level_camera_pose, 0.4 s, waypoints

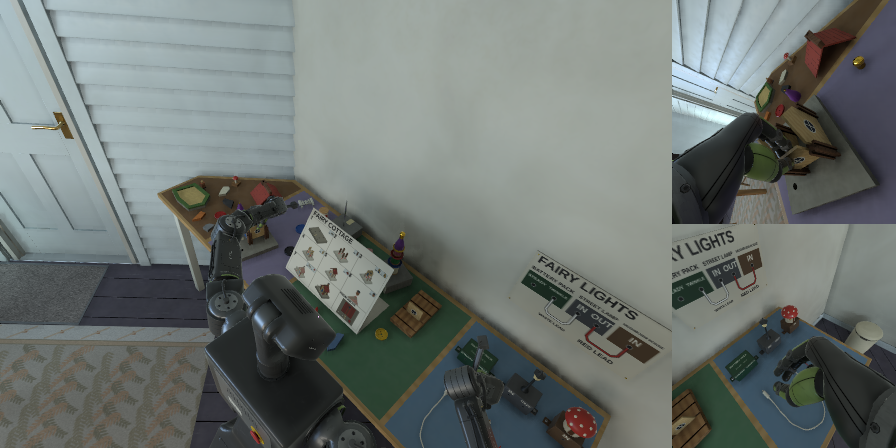R 447 980 447, 5 79 61, 92 20 -33, 6, tips 15 37 124, 24 57 126, 6 57 125, -10 40 66, -21 39 60. L -254 1188 1173, -26 96 -10, 58 7 -81, 0, tips 15 -38 124, 24 -51 126, 6 -53 125, -10 -43 56, -22 -42 51. Base. Camera 2102, 5 70 71, 100 -7 0
R612745362505579561592520467006t500500500i500500500m500500500r500500500l500500500 L436797543474596490558507419000t500500500i500500500m500500500r500500500l500500500 B500500500

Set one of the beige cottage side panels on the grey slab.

Rm500499500l500500501 L437804543474596489559507420000t504479492i496514494m500509495
